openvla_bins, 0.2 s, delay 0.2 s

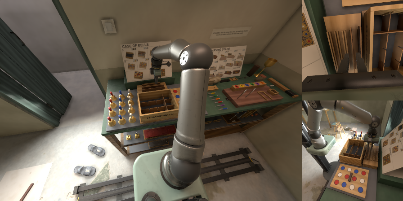R 38 -157 808, 0 63 77, 18 76 -62, 18. Camera 703, 0 -63 -77

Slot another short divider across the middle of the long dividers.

123 140 141 128 128 128 41
